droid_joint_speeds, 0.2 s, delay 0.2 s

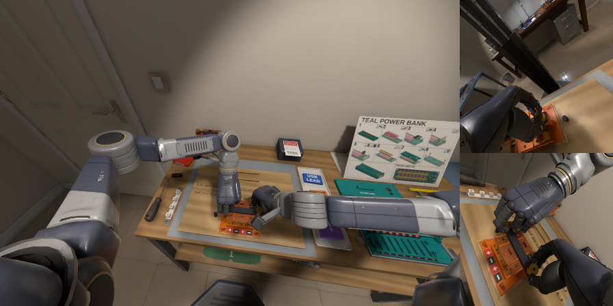R joints 43 89 -107 128 43 -60 70, 377 -64 946, -1 0 -100, 86 50 -1, 16, tips 14 32 124, 24 64 125, 6 63 124, -10 43 56, -22 42 51. L joints 20 85 -97 79 121 -97 -114, 377 64 946, 0 0 -100, 99 12 0, 17, tips 15 -30 124, 23 -62 125, 6 -62 125, -10 -43 56, -22 -41 51. Torso joints 597. Base. Camera 117 9 1463, 71 9 -69, 13 -99 0

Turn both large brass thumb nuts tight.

[-0.72, -0.38, 0.14, -0.32, 0.04, -1.32, 1.36, 0.97, 0.001, -0.019, 0.006, -0.001, 0.014, 0.002, 0.000, 0.008, 0.005, 0.000, 0.000, 0.000, 0.000, 0.000, 0.000, -0.43, 0.19, -0.38, 0.05, -0.29, -0.14, -1.13, 0.98, 0.000, 0.000, 0.000, 0.000, 0.000, 0.000, 0.000, -0.007, 0.004, 0.000, 0.000, 0.000, 0.000, 0.000, 0.000, 0.035, 0.000, 0.000, 0.00]
